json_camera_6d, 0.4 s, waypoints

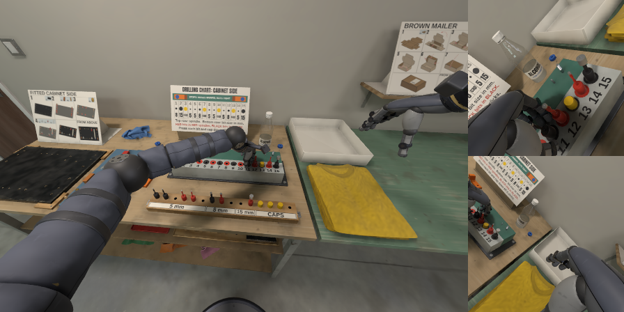R 397 -47 422, 0 75 66, -18 -65 74, 96, tips 15 -12 123, 21 106 124, 4 106 125, -13 107 122, -28 104 102. L 64 27 707, 0 75 66, -46 59 -67, 30, tips 15 -24 124, 22 -69 126, 4 -69 125, -13 -68 121, -28 -70 110. Base. Camera 581, 0 -75 -66
{"right": {"position": [0.397, -0.047, 0.422], "rotation": [-0.984, 0.118, -0.135, -0.179, -0.650, 0.738], "gripper": 0.096, "thumb": [0.015, -0.012, 0.123], "index": [0.021, 0.106, 0.124], "middle": [0.004, 0.106, 0.125], "ring": [-0.013, 0.107, 0.122], "little": [-0.028, 0.104, 0.102]}, "left": {"position": [0.064, 0.027, 0.707], "rotation": [0.890, 0.303, -0.342, -0.457, 0.591, -0.665], "gripper": 0.030, "thumb": [0.015, -0.024, 0.124], "index": [0.022, -0.069, 0.126], "middle": [0.004, -0.069, 0.125], "ring": [-0.013, -0.068, 0.121], "little": [-0.028, -0.070, 0.110]}, "base": [0.000, 0.000, 0.000]}

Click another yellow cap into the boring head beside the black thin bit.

{"right": {"position": [0.397, -0.047, 0.423], "rotation": [-0.984, 0.118, -0.135, -0.179, -0.650, 0.738], "gripper": 0.096, "thumb": [0.015, -0.012, 0.123], "index": [0.021, 0.106, 0.124], "middle": [0.004, 0.106, 0.125], "ring": [-0.013, 0.107, 0.122], "little": [-0.028, 0.104, 0.102]}, "left": {"position": [0.063, 0.012, 0.693], "rotation": [0.890, 0.301, -0.342, -0.455, 0.590, -0.667], "gripper": 0.029, "thumb": [0.015, -0.024, 0.124], "index": [0.022, -0.069, 0.125], "middle": [0.004, -0.069, 0.125], "ring": [-0.013, -0.069, 0.121], "little": [-0.028, -0.071, 0.110]}, "base": [0.000, 0.000, 0.001]}
